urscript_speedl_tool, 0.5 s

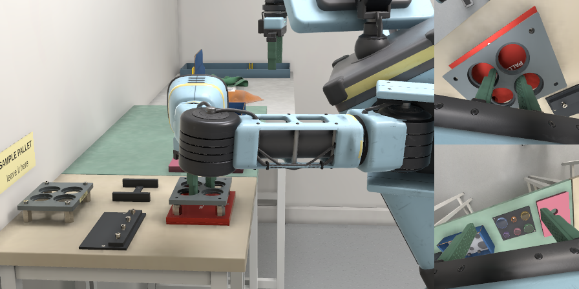R 152 264 1806, 0 100 0, -22 0 -98, 110. L -40 465 1343, -1 100 0, -77 0 -63, 34. Base. Camera 511, 0 26 96, 100 2 0

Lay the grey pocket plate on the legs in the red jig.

speedl(in_tool([0.000, 0.000, 0.000, 0.00, 0.00, 0.00]), a=5) # right
rq_move(0) # right
speedl(in_tool([0.002, 0.002, 0.011, 0.00, 0.00, 0.00]), a=5) # left
rq_move(197) # left
set_base([0.000, 0.000, 0.000])
